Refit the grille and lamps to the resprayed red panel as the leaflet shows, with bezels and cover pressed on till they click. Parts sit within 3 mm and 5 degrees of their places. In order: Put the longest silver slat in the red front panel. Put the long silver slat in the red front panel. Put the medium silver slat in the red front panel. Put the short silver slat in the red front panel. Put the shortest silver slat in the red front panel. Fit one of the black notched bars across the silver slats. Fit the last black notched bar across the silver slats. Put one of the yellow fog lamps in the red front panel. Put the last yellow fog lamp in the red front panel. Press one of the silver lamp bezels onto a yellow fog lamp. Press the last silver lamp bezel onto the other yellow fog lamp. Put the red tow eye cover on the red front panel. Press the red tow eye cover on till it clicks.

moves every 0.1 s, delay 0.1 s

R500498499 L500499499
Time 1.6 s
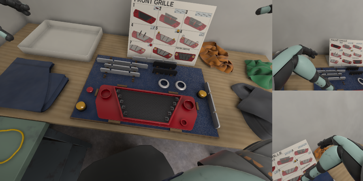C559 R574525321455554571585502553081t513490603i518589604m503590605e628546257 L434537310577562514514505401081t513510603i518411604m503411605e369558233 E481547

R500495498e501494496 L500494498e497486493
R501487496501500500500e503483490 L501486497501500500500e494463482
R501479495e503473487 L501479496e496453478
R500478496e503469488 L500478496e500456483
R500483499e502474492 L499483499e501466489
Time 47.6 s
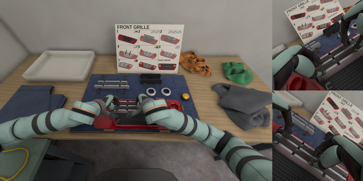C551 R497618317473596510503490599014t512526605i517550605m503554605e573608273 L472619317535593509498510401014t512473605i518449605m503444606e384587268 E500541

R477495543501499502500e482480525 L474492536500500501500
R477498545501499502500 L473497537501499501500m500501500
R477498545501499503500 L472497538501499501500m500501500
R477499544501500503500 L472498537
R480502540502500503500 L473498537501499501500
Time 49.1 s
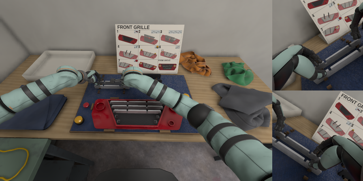C551 R475619358468594511501489599020t512523605i517555605m503555605e553591290 L442620358531595510499511401020t512477605i518445605m503444605e381575272 E500541

R501507498e501500500 L502506498
R501511498500500501500 L502510498
R501513498t501505500i500498500m500497500 L501513498t501497500i500503500m500503500e503505501
R501511499t501507500i500496500m500495500 L501512498t501495500i500505500m500505500
R501508499t500507500i500496500m500495500 L501507498t500495500m500505500
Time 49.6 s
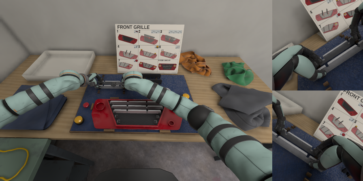C551 R475624357467594511501489599019t512523605i517555605m503555605e553593289 L442624358530595510499511401019t512477605i518445605m503445605e382577272 E500541

R501504498t500506500i500495500m500495500 L501503499t500495500i500505500m500505500
Rt500506499i500495500m500495500 Lt500495500i500505500m500505500
Rt500506500i500495500m500495500 Lt500495500i500505500m500505500
Rt500503500i500495500m500495500 Lt500495500i500506500m500506500
Rt500503498i500498499m500499499 Lt500499500i500501500m500502500
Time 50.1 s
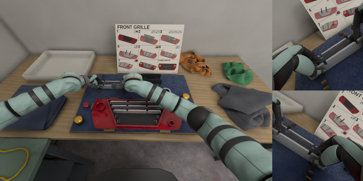C551 R475627357467594511501489599003t513532605i517548606m503547606e553593289 L442627358530595510499511401004t513470605i518453606m503453606e383578272 E500541

Rt501509496i500496498m500498498 Lt501494498i499504498m500502498
Rt502514494i500494497m501496497 Lt501489496i499507497m500504497
Rt502515495i500492497 Lt501486494i499509496m500505497
Lt501487495
R501497499t501513495i499492497m500495498 L500497498i499511496m501506497
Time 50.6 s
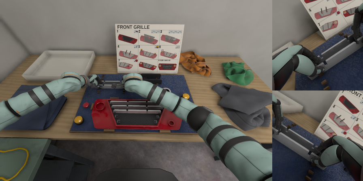C551 R475627357467594511501489599002t513533604i518547605m504547605e553593289 L442627358530595510499511401002t513467604i518453606m503453606e383578272 E500541

R500491499 L500492498
R501484499 L501485498m501507497
R502477497 L502476497
R504472495 L505472495
R511474487 L511474487
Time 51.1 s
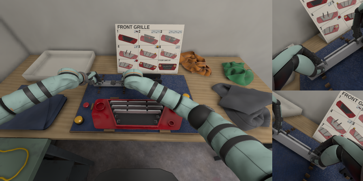C551 R475620357467594511501489599001t513533604i518547605m504547605e553592290 L442620357530595511499511401001t513468604i518454606m504454605e381575272 E500541

R518480478e520503497 L518480478
R524488468e528509491 L525487468
R530495461 L530494461
R532498458 L533498458
R533499457 L533499457
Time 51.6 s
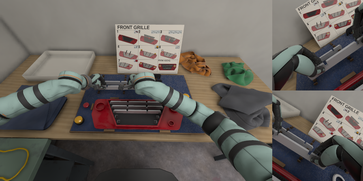C551 R486613344466593512501488599001t513533604i518547605m503547605e566596286 L452613344530595511499512401001t513468604i518454606m504455605e380574270 E500541

R533500458 L533499458
R532500458e533510476 L533499458
R532501458e533507475 L533500458
R532503459e532507472 L532502459
R527507465e528506473 L528506465
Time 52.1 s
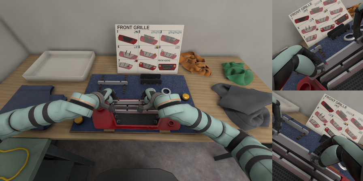C551 R505613319466593512501488599001t513533604i518547605m503547605e584604272 L472613319530595511499512401001t513468604i518454606m504455605e385583272 E500541

R520511472e523503475 L521510473i499509496m500504498
R512513483e515502481 L512512484
R505512491e508502488 L506512492
R502508496 L502507496
hold
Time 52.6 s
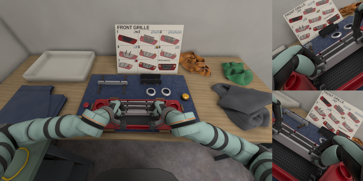C551 R513619309467594511501489599001t513533604i518547605m503547605e594606260 L480619310530595511499512401001t513468604i518454605m504454605e393593272 E500541

L500499499
L500499499500500501500
hold
hold
R499501499501501499500 L499501500501501499500
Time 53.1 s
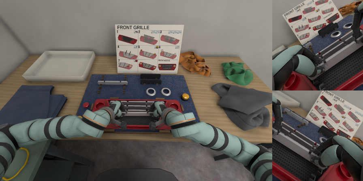C551 R513620309467594511501489599001t513533604i518547605m503547605e595606260 L480620309530595511499511401001t513468604i518454605m504454605e393593272 E500541

R499503498501502499500 L499504501501502499500
R499505497501502500500 L499506500501502499500
R500506498502501500500 L499507499502501500500e497500498
R500507499 L500507498
R500507499501500499500 L500507499501500500500
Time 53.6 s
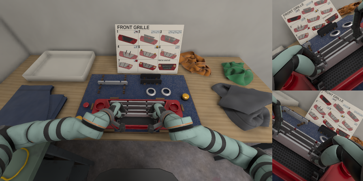C551 R513623308468594514504487599001t513533604i518547605m503547605e594608258 L479623309531594512497514401001t513468604i518454605m504454605e391593270 E500541

R500506499501500500500 L500506499
R500506499 L500505499
L500503500
hold
hold
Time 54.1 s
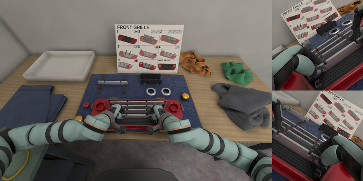C551 R513626308468593515504486599001t513533604i518547605m503547605e595609257 L479626310531594513496515401001t513468604i518454605m504455605e391595269 E500541

hold
hold
R500499500
R500500500
hold
hold
L500499500
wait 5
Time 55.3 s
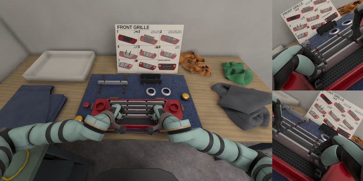C551 R513626309468593515504485599001t513533604i518547605m504547605e595609257 L479626310531594513497515401001t513468604i518455605m504455605e391595269 E500541

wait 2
Rt502512496
Rt501506498i500496499m500498499 Lt500494498i500504498m500501499
Rt500499500i500501500m500501500 Lt500501500i500499500m500499500
hold
Rt500499500i500502500m500502500 Lt500501500i500498500m500498500
Rt500499500i500503500m500503500 Lt500501500i500498500m500497500
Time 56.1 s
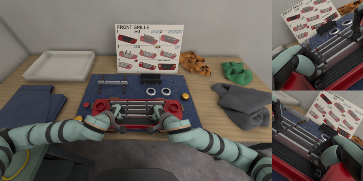C551 R513626309468593515504485599004t513531605i518548605m504547605e595609257 L479626310531594513497515401004t513470605i518453605m504455605e391595269 E500541

Rt500497500i500504500m500505500 Lt500503500i500496500m500495500
Rt500497500i500502500m500506501 Lt500504500m500493501
Rm500507501 Lt500502500m500492501
Rm500507502 Lm500492502
Rm500508502 Lm500491502
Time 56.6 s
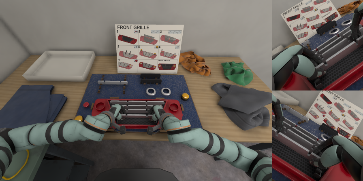C551 R513626308468593515504485599009t512528605i518551605m504548604e595609257 L479626309531594513497514401010t513474605i518450605m504454604e391595270 E500541

R500495502m500508502 L500495501m500491502
R500489502m500509502 L500490502m500490502
R497480505 L498482505
R491471510m500504501 L495473509i500499500
R483474520t500496500i500504500m500501499e477495530 L487474518499500501500t500503500i500495500
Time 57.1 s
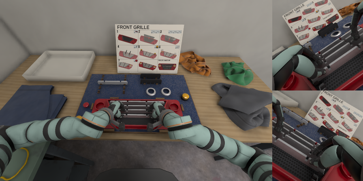C551 R512620310468594515504486599014t513528605i518551605m504557606e593608258 L479620311531594513497514401015t513474605i518449605m504444606e391593270 E500541

R474484531499499500500m500499499 L479483530499499501500m500501500
R468492539t500496500 L474491539498499501500
R467496541i500502500 L473496542498499502500e487475503
R467497541500500501500 L473497542499499502500
R468497541500499501500 L473497541499499502500
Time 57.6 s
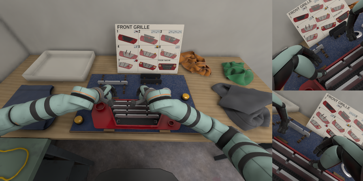C551 R496614329468594512503488599020t512523605i518555605m504556605e577604275 L466614330528596510498511401020t513477605i518444605m504444606e385580273 E500541

R468498541500499501500e469481526 L473498541499499502500
R468498541e468479524 L473499541499500502500
R468498541500500501500e465478521 L473498541499500502500
R468498541e463476519 L473499541498499502500
R470501539e463475515 L475502538
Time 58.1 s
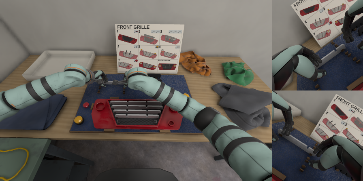C551 R478614352467594510502490600020t512523605i518556605m504556605e559594288 L451614353525597506498507400020t513477605i518444605m504445606e384572276 E500541

R474505535501500501500 L478506534499499502500
R482507525 L485508523
R491509513501500501500 L494510511
R497507505 L498507503
hold
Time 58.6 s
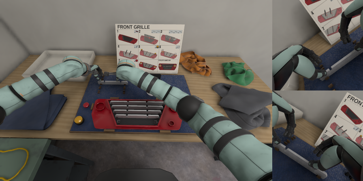C551 R467619366467594509501491600020t512523605i518556605m504556605e542584293 L442619366523597504499505400020t513477605i518444605m504445606e388571280 E500541

hold
L502499499
hold
hold
hold
R502498498
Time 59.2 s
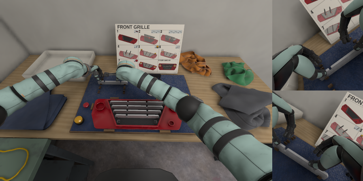C551 R467619366466594510501490599020t512523605i518556605m504556605e541584293 L442619367523597505499505400020t513477605i518444605m504445606e389572280 E500541

hold
R502498498
hold
hold
R501502498 L501502498
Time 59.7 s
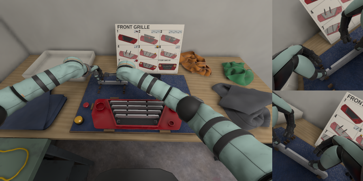C551 R467619366466594510501490599020t512523605i518556605m504556605e542584293 L442619367523597505499505400020t513477605i518444605m504445606e388572280 E500541

R501507497 L501506497
R501511497 L501510497
R501513498t500503500i500498500m500497500 L501512498500500501500t500496500i500502500m499503500
R501511498t500506500i500496500m500495500 L501510499t500494500i500505500m499506500
R501508498i500496500m500495500 L501507499t500494500
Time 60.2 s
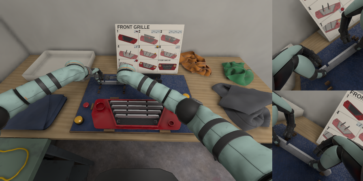C551 R467623366466594510501490599020t512523605i518556605m504556605e541586292 L442623366522597505499505400020t513477605i518444605m504445606e389575280 E500541

Rt500505500i500496500m500495500 L501503498t500494500i500505500m500506500
R501500499t500505500i500495500m500495500 L501500498t500495500i500505500m500506500
Rt500505500m500495500 Lt500495500i500505500m500506500
Rt500505500i500495500m500495500 Lt500497500i500505500m500502500
Rt500500499i500495500m500495500 Lt500499499i500505500m501501499
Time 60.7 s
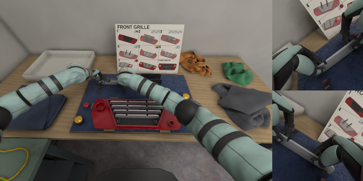C551 R467627366466594510501490599006t513531605i518549605m504548605e541587291 L442627366522597505499505400004t513469605i518451605m503453606e390576280 E500541

R501498499t500502499i500497500m500499499 Lt501492498i500503499m501504498
Rt501508497i500497498m500498498 Lt501487495i499506497m501506497
Rt502515495i499496497m500497498 Lt502483494i499507496m500506497
Rt502517494i499493497m500496498 Li499508496
R501497498i499492497m500495498 L501497499m500506497
